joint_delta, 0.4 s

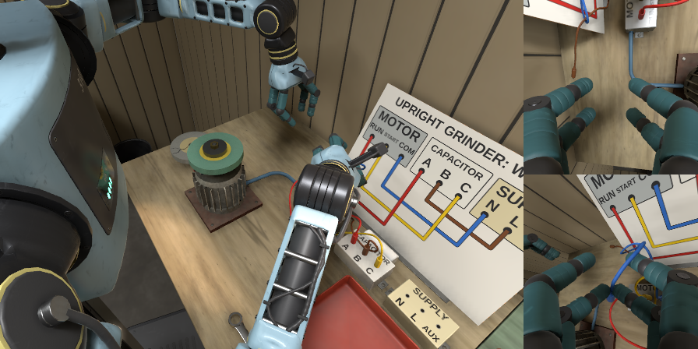R joints 20 17 -38 115 30 -57 134, 505 46 1013, 56 66 -50, 30 -73 -62, 29, tips 19 -23 131, 19 23 131, -19 9 127, -19 -8 128. L joints 77 63 -81 109 82 -75 57, 493 235 1004, 19 -16 -97, -97 -20 -16, 35, tips 19 25 131, 19 -26 131, -19 -25 131, -19 26 131. Torso joints 763. Base. Camera 216 -342 1453, 22 66 -72, 95 -33 -2

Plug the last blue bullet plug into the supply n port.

R504565469550250457457500t500500500i500500500m500486492r500514492 L501362464301482454180499t500501500i500500500m500500500r500500500 B500500500
